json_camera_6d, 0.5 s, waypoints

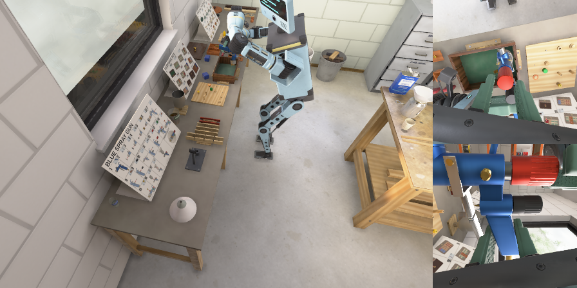R 57 -732 1795, -26 73 -63, 25 -58 -78, 28. L 136 -763 1750, 0 62 78, -59 64 -50, 31. Base. Camera 2079, 1 -61 -79
{"right": {"position": [0.057, -0.732, 1.795], "rotation": [0.932, 0.360, 0.037, 0.254, -0.578, -0.775], "gripper": 0.028}, "left": {"position": [0.136, -0.763, 1.750], "rotation": [0.808, 0.460, -0.368, -0.589, 0.635, -0.500], "gripper": 0.031}, "base": [0.000, 0.000, 0.000]}

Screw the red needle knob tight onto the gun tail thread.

{"right": {"position": [0.057, -0.732, 1.794], "rotation": [0.934, 0.357, 0.031, 0.248, -0.582, -0.775], "gripper": 0.000}, "left": {"position": [0.135, -0.763, 1.748], "rotation": [0.906, -0.332, 0.261, 0.423, 0.714, -0.558], "gripper": 0.031}, "base": [0.000, 0.000, 0.000]}
